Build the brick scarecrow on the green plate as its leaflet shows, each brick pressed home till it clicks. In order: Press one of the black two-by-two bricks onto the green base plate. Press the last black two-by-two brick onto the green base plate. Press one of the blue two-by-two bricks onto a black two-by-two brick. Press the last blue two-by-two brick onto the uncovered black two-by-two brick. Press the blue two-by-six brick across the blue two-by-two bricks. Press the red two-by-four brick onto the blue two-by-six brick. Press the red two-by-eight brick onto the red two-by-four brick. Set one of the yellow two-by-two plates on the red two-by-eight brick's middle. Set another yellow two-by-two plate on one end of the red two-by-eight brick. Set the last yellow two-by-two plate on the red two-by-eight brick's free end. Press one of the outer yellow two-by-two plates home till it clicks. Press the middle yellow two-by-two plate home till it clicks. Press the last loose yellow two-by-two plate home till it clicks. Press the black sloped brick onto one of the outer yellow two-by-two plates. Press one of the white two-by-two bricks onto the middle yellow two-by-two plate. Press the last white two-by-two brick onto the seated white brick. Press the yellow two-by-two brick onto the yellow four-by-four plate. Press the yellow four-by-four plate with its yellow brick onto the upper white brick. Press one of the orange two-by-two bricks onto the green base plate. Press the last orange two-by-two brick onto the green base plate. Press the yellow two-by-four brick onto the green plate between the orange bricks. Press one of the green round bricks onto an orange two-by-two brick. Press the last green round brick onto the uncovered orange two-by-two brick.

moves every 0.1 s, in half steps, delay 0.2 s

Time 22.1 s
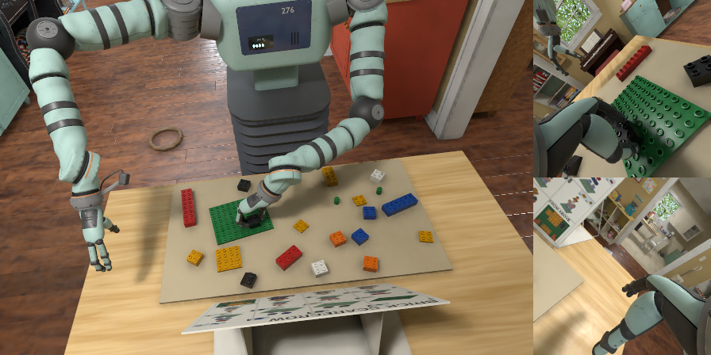C548 R398670352505600501506500400080t513490603i518589604m503590605e377582430 L476696385500600500596500528025t513482604i519444605m503444604e556648435

R556490488509538449500e498526500
R560486486512544439500e498528500
R564478482515550429500e500530496
R565472476518556421500e498538502
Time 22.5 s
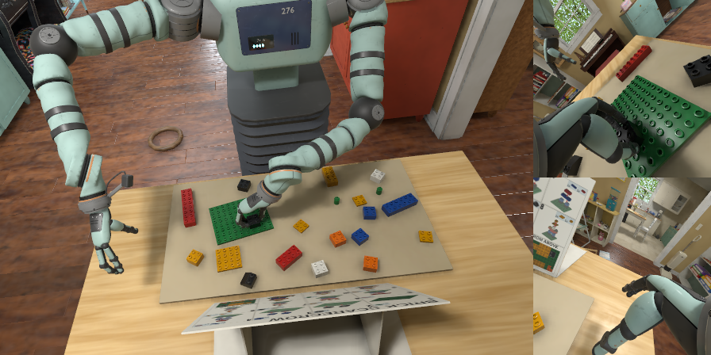C548 R408669350531595501487506401080t513490603i518589604m503590605e377585430 L476696385500600500596500528025t513482604i519444605m503444604e556648435

R559462472523560414500e498540504
R551454469528564404500
R546446464531568395500
R536442459534570385500
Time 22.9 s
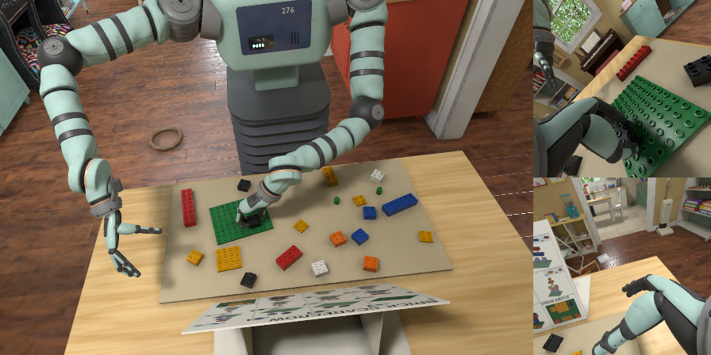C548 R425662344581558487458541419080t513490603i518589604m503590605e377593430 L476696385500600500596500528025t513482604i519444605m503444604e556648435

R526442456541574369500
R504450458549580356500
R471466465553582349500
R436492477558580343500
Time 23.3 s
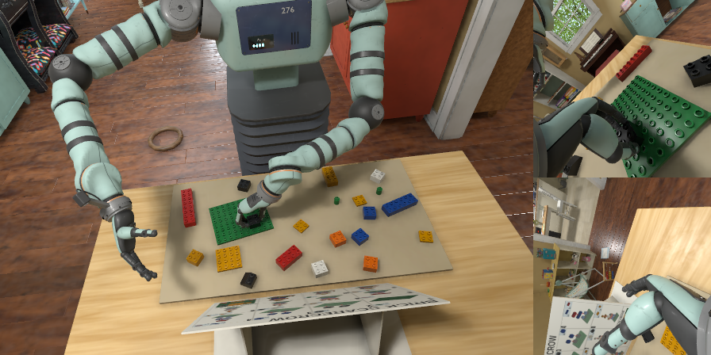C548 R433647333582488444484589458080t513490603i518589604m503590605e377605432 L476696385500600500596500528025t513482604i519444605m503444604e556648435

R408520497560578339500
R390544517561578337500e508588565
R382562538558576339500e509584573
R386572553553570355500e511568569
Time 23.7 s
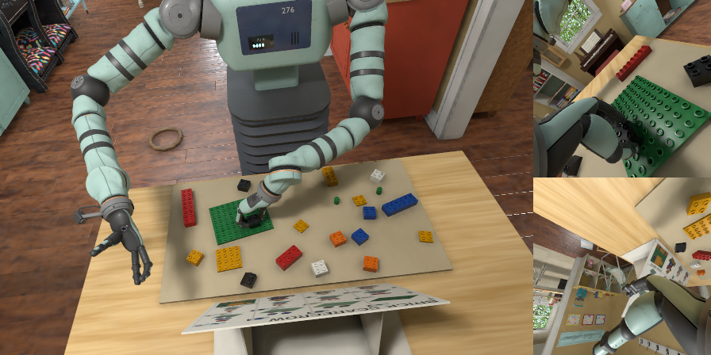C548 R420644326509468406563575481080t513490603i518589604m503590605e378623440 L476696385500600500596500528025t513482604i519444605m503444604e556648435

R407574549552562381500e510544545
R440568534557548415500e507516509
R474558521562530442500e506496479
R498540516561516458500e504480464
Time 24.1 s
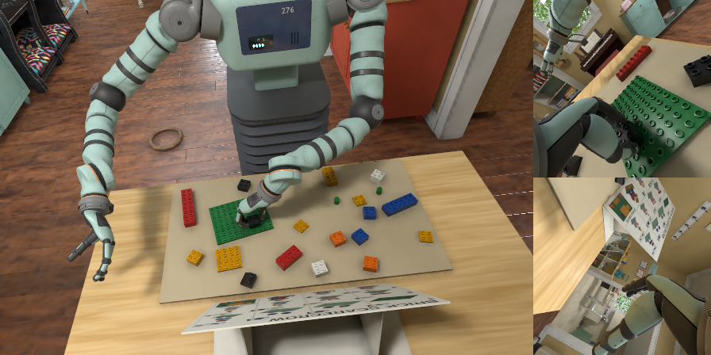C548 R391663337456547423582486445080t513490603i518589604m503590605e379635453 L476696385500600500596500528025t513482604i518444605m503444604e556648435

R512524519558506466500e500472460
R517510526551500471500e498472462
R519496526545496472500e499472468
R522488524539494476500
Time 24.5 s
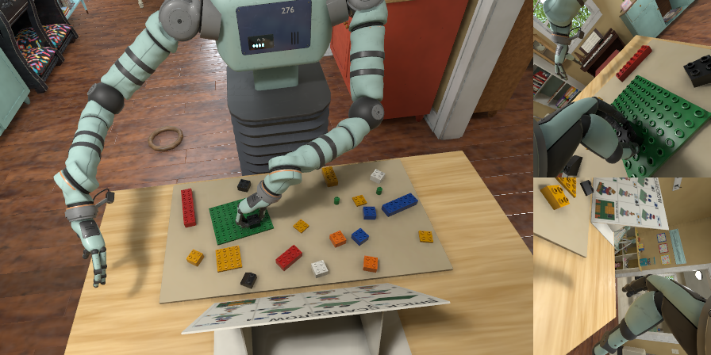C548 R389674342472588461567489426080t513490603i518589604m503590605e379632447 L476696385500600500596500528025t513482604i518444605m503444604e556648435

R520482522532492479500
R516480520526492483500
R512480517520494486500
R511482513513494489500
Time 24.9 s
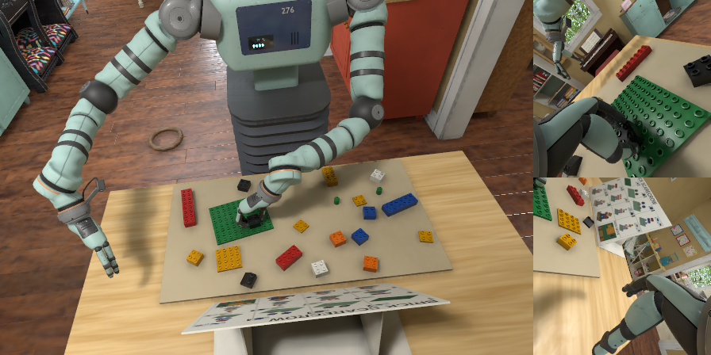C548 R394673349491599489568498427080t513490603i518589604m503590605e379627441 L476696385500600500596500528025t513482604i518444605m503444604e556648435

R507488507509496493500
R504492502
hold
hold
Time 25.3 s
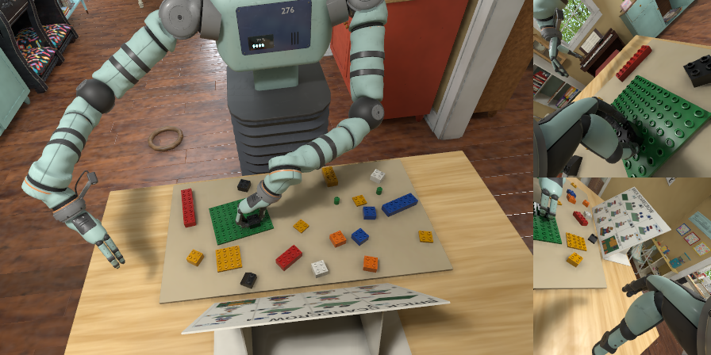C548 R396670352500600500571500430080t513490603i518589604m503590605e379624439 L476696385500600500596500528025t513482604i518444605m503444604e556648435

hold
hold
R502496502
hold
R502496500
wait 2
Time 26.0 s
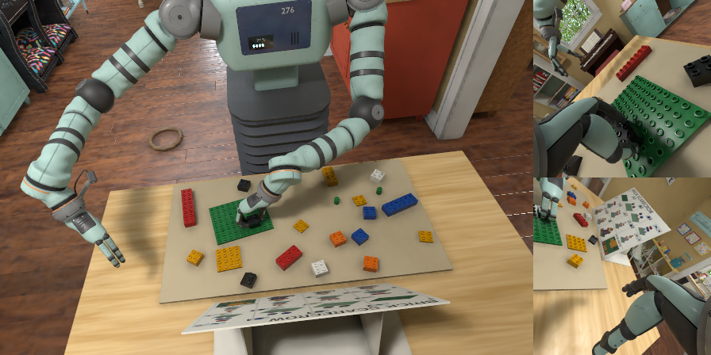C548 R397670352500600500571500430080t513490603i518589604m503590605e379624439 L476696385500600500596500528025t513482604i518444605m503444604e556648435

hold
R518502518500496500500t500505501i500495501m500495500 L504504502t501485497i499509498m500505499
R539506536500494500500 L502498502t500501500i500501500m500501500
R555510552500490500500t500504501i500494501m500495500 L502494502i500499500m500499500
R568512565500488500500t500506500i500495500m500495500 L504490502t500501500i500499500m500498500
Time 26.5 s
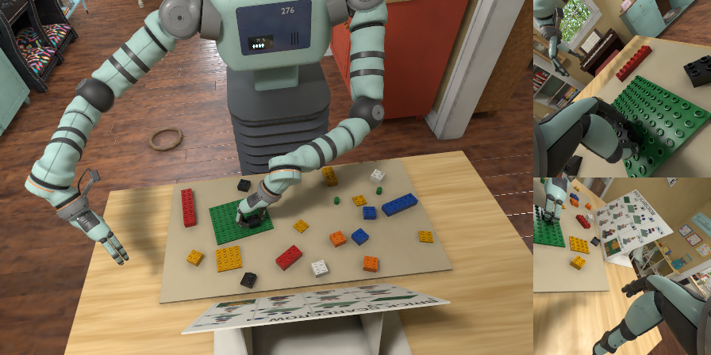C548 R399671354500600500573500431080t513492604i518586605m503587605e379624440 L476695385500600500596500528026t513483604i518444605m503443605e556648435

R573514572500486498500t500505500m500495500 L508472503t500501500i500498500m500498500
R577514574500486498500t500508501i500497501m500498500 L516456504t500502500i500498500m500497500
R577516574500486500500t500501500i500499500m500498500 L546462505500504500500t500507500i500490500m500491500
R577518572502486500500i500500499 L578476506500508500500t500511500i500486500m500486500
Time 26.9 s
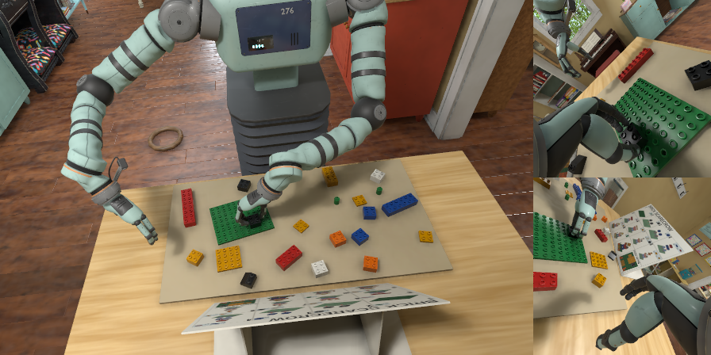C548 R414674368500600499579500438069t513499605i518580605m503581605e375627450 L477691385500600500596500528031t513485604i518441605m503441605e558648434

R579516572502486498500i500501499 L596488506500512500500t500515500i500482500m500483500
R579516572500486498500i500501500 L602496506500514500500t500510500m500487500e574500522
R577516574500486498500 L604500506500516500500i499493500e570498523
R575516574502486498500 L604500506502516500500e568490521
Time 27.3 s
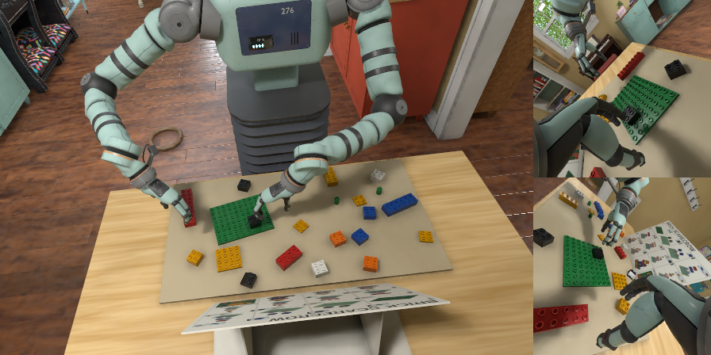C548 R431679384500600500584500446067t513500605i518580605m504580605e374629457 L494687386500600500598500522061t512498604i518424606m503425605e571647436

R575516572502486500500 L602500506502518500500e564486521
R575518572500486500500e523538514 L604502504500518500500e560484522
R575516572500486498500e526542517 L604502506500518500500e556482522
R575516572502486498500e531542513 L604500506502518498500e552480521
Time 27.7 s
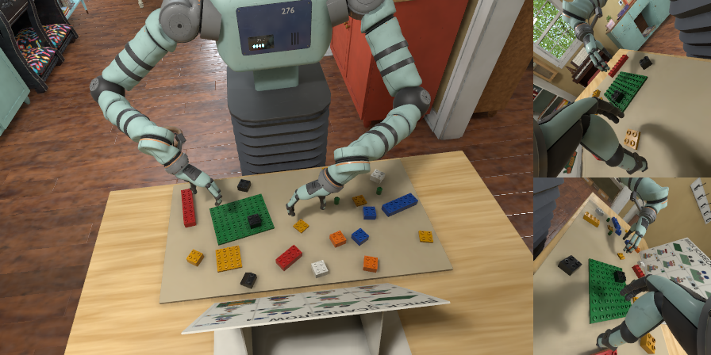C548 R448683400500600500590500456067t513500605i518580605m504580605e376635461 L517688388500600500600500509068t512501604i518420606m503420605e587646441

R573516570500486500500 L604500506502514498500
R566514563500488500500 L604500506500512500500
R546516545500492500500 L598500508500508500500
R524518524500494500500 L586500509
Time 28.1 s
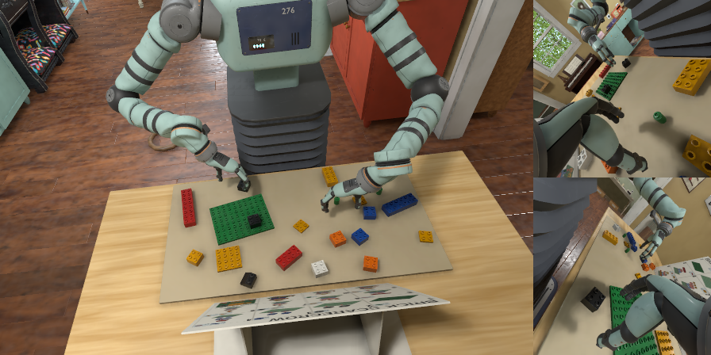C548 R464687415500600500594500465067t513500605i518580606m504580605e382644465 L540688389500600500600500497068t512501604i517420606m503420605e599642447

R511510511 L559506508
R502502504 L534510503
R498498502 L514508501
hold
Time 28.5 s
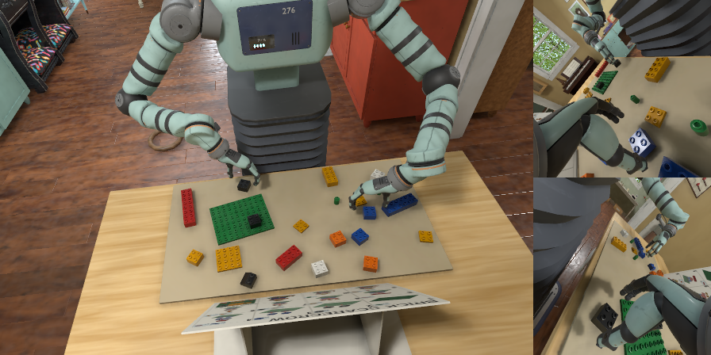C548 R469690420500600500595500469067t513500605i518580606m504580605e386649467 L555689390500600499600500495068t512501604i517420606m503420605e607638452

hold
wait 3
L498498502
L496498502
hold
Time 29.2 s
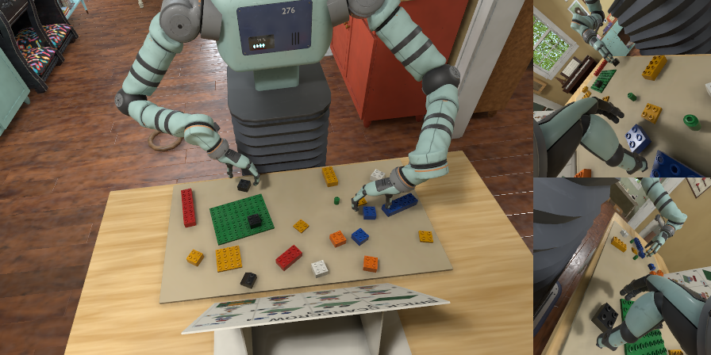C548 R469690420500600500595500469067t513500605i518580606m504580605e386649467 L557690390500600500600500495068t512501604i517420606m503420605e607638453

hold
hold
R500516502t500505500i500495500m500494500
R500534500t500511500i500490500m500489500
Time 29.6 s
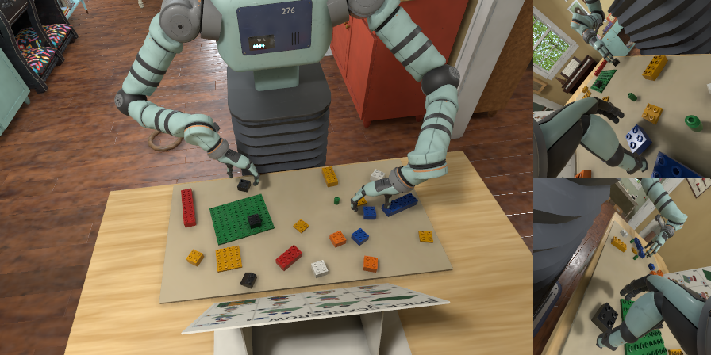C548 R469690420500600500595500469067t513500605i518580606m504580605e386649467 L557690390500600500600500495068t512501604i517420606m503420605e607639453

R500528500t500511500i500489500m500488500
R500516502500502500500t500511500i500489500m500488500
Rt500510500i500489500m500488500
R500500502t500510500i500488500m500488500
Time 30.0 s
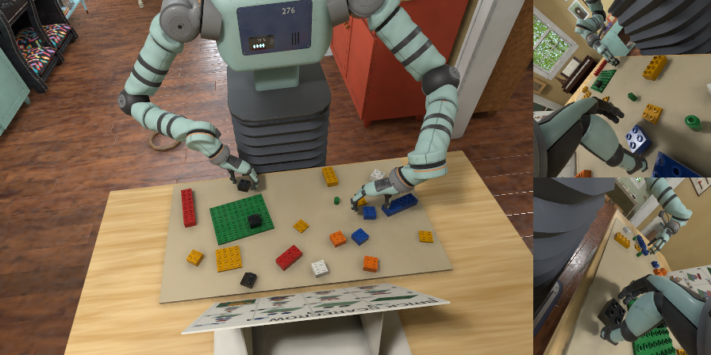C548 R469696420500600500595500468046t513510605i518569606m504568605e388650468 L557690390500600500600500495068t512501604i517420606m503420605e607639453

Rt500510500i500494500m500495500
R500494502t500499500i500496500m500499500
R498478500500498500500t500510497i500493498m500496498
R497464492500494500500t501521494i500486496m500492497e492490479
